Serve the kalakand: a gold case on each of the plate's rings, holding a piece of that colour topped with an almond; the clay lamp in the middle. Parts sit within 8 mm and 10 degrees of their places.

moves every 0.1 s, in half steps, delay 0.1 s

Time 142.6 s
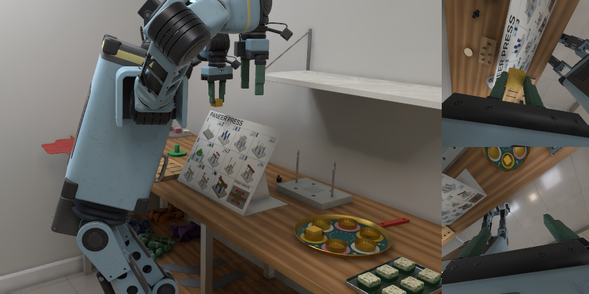C514 R522537552501600500523500403110e480501489 L501567680500600500422500438033e469531748

B503460487
B503460488
B503460488
B503459487
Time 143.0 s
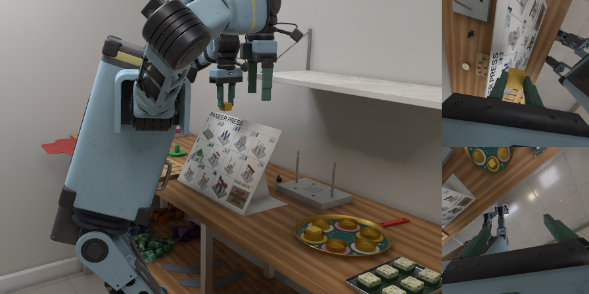C514 R525537532501600500519500402110e481501470 L508567660500600500419500441033e479531729

B503460487
B503460488
B503461488
B503461488
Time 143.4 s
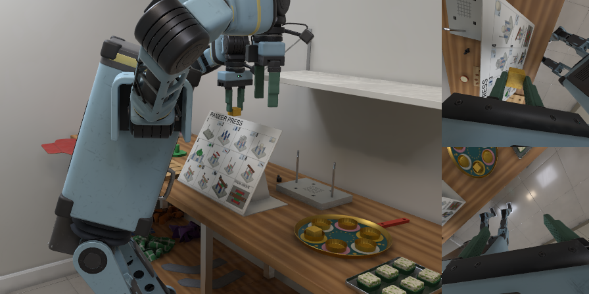C514 R528537509501600500515500401110e481501452 L516567638500600500417500444033e489531710

B502461487
B502462488
B503463488
B503463488
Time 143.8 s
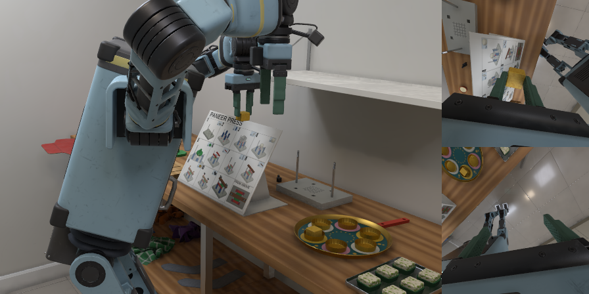C514 R528537491501600500512500401110e480501434 L521567621500600500415500447033e497531692

B503464489
B503465489
B502466489
B502467489
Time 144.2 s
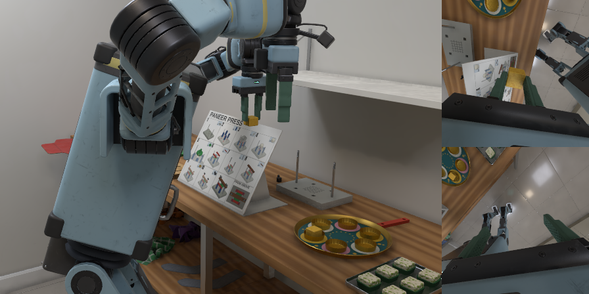C514 R529537473501600500508500400110e478501417 L526567603500600500413500450033e505531674

B502468490
B503469491
B503471491
B502472491
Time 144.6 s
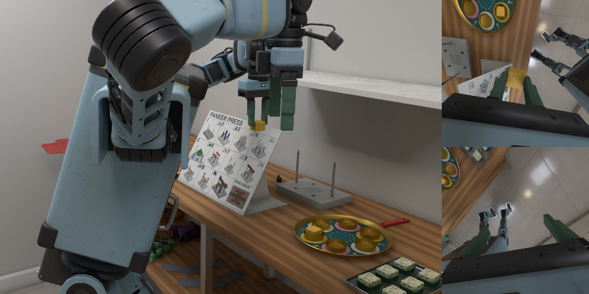C514 R529538457501600500505500400110e476501403 L530567587500600500412500453033e511531659

B502472491
B502474492
B502475492
B502477493
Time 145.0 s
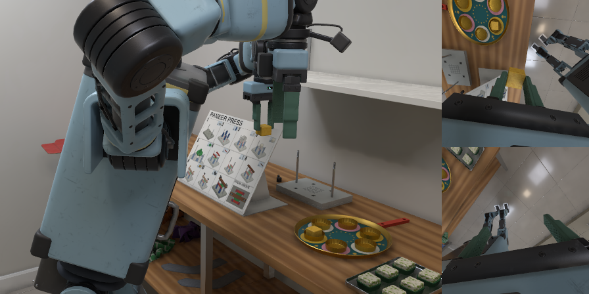C514 R528537443501600500503500400110e474501391 L533567573500600500411500455033e515531646

B502479493
B501480494
B501481494
B501483495
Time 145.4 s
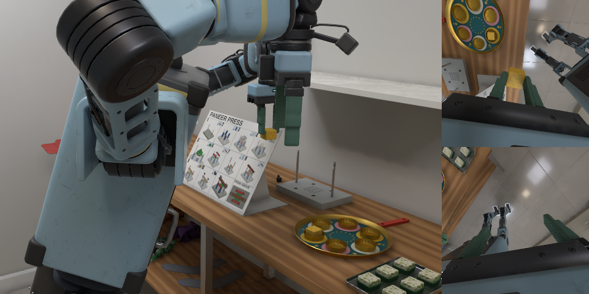C514 R527537432501600500500500400110e473501381 L535567561500600500410500457033e519531636

B501485495
B501486495
B501488496
B501490497
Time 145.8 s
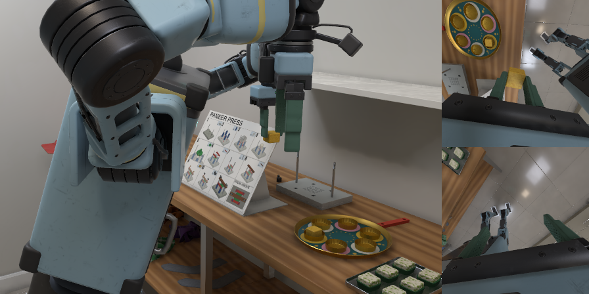C514 R527537426501600500499500400110e471501375 L536567555500600500409500458033e521531628

B501491497
B501493498
B501495499
B500496499
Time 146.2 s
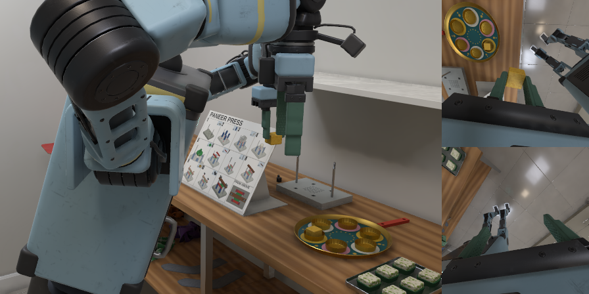C514 R527537422501600500499500400110e471501371 L537567551500600500409500459033e522531625

hold
hold
hold
hold
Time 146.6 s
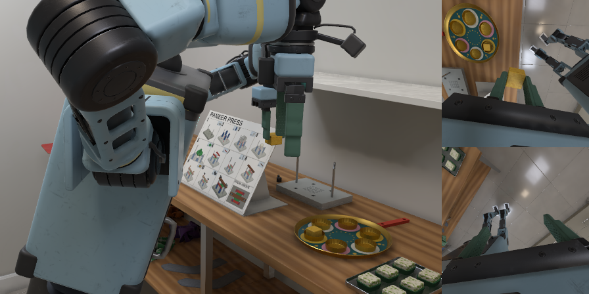C514 R526537422501600500499500400110e471501371 L536567551500600500409500459033e522531624

hold
hold
L511510504
L529522507500498500500
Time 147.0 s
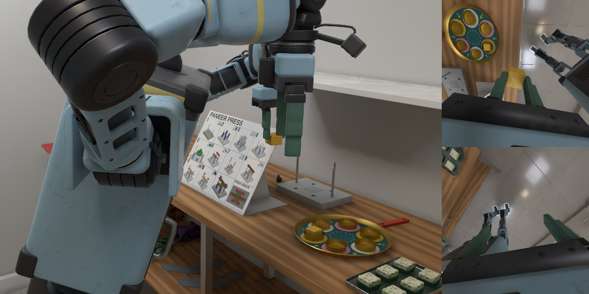C514 R526537422501600500499500400110e471501371 L537568551500600500409500459033e522532624

L552542515500496500500
L574558519500494500500
L587570524500494500500
L593574525500494500500
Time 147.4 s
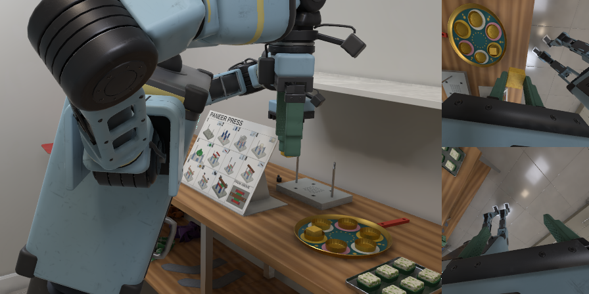C514 R527537422501600500499500400110e471501371 L552580555500600500411500455033e523540625

L597578525498494499500e511536493
L597578525498494499500e514530488
L596576527501492498500e519528481
L598578527501492498500e522530476
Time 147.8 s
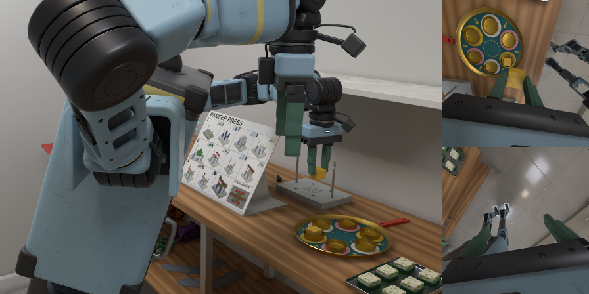C514 R527537422501600500498500400110e471501371 L573597561499600500413499450033e526547622

L599578525499494497500
L597578525500494500500
L597576525501492498500
L595580524501492498500
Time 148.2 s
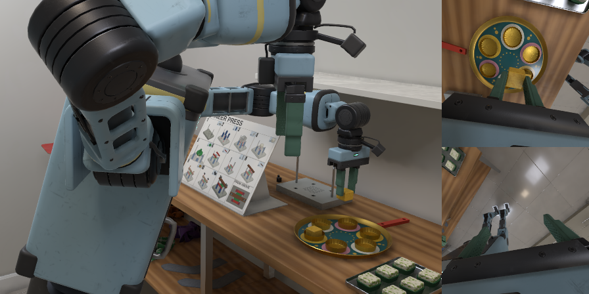C514 R527537422501600500499500400110e471501371 L594614567499600500416499446033e533555614

L588580522499494497500
L574574517499496497500
L551560512
L526540504501498498500
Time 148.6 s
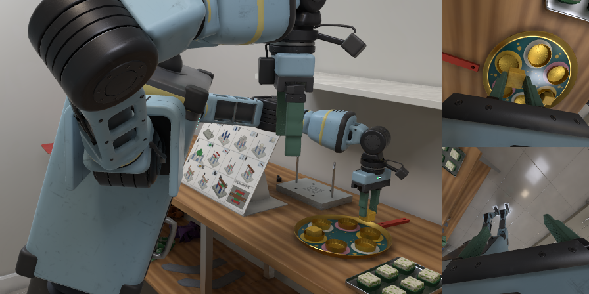C514 R527537422501600500499500400110e471501371 L609630572499600500418499443033e539563601

L510520501
hold
hold
hold
L504508508
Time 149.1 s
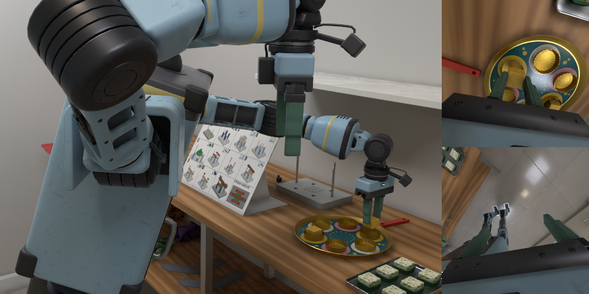C514 R527537422501600500499500400110e471501371 L611633572500600500418500443033e540564600

L505518512e501502496
L503526509e502506494
L503526503e501510492
L499524502
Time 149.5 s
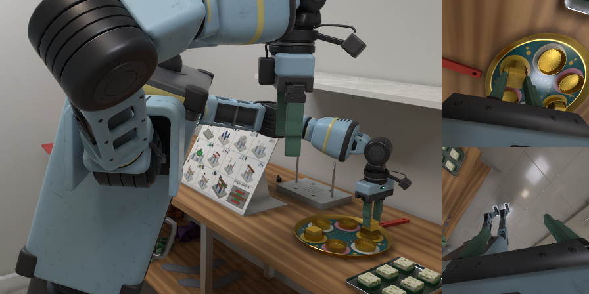C514 R527537422501600500499500400110e471501371 L611638574500600500418500443033e540565598

L500516500
L500510500
hold
hold
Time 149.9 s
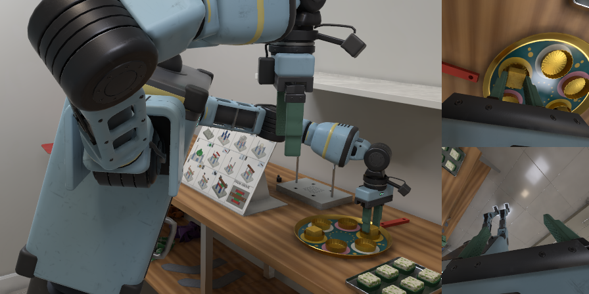C514 R527537422501600500499500400110e471501371 L611640574500600500418500443033e540567598

hold
L500500500500500500509
hold
hold
hold
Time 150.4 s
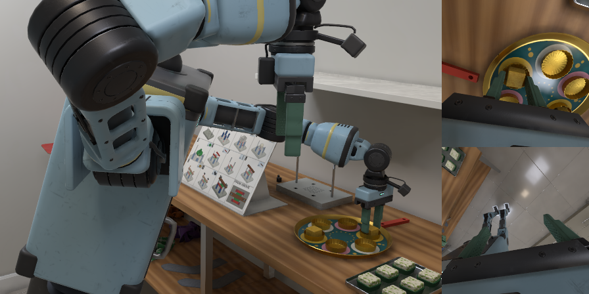C514 R527537422501600500499500400110e471501371 L611640574500600500418500443042e540567598

L500492500
L500476500
L489452501
L472428497500502500500
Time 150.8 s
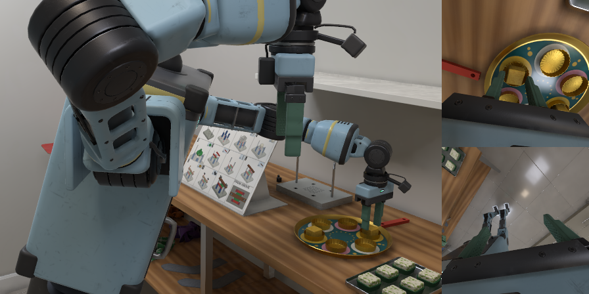C514 R527537422501600500499500400110e471501371 L610633574500600500418500443042e539564600

L449414496500504500500
L426412495500506500500e464454573
L411416495499508502500e458454573
L404422492499508502500
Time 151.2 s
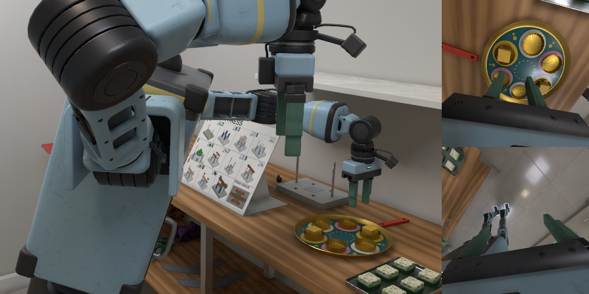C514 R527538422501600500499500400110e471501371 L594614572501600500415501447042e532555616

L402426492499508502500
L402424492499510502500
L402426492501510503500
L400426491501508503500e459468537
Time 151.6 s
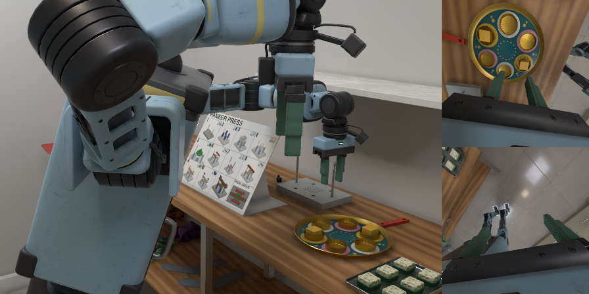C514 R527537422501600500498500400110e471501371 L572597570501600500412501453042e522549627

L400426491499508502500e460466533
L402426492499508502500
L402430492501508503500
L404426492502508501500
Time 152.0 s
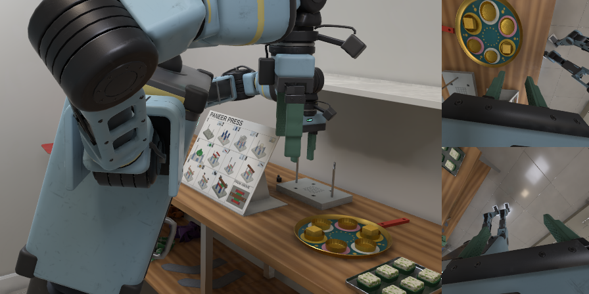C514 R527537422501600500499500400110e471501371 L553583568501600500410501457042e514542633

L406428493499508502500
L412434493499508502500
L428446494501508503500e484468505
L451464495
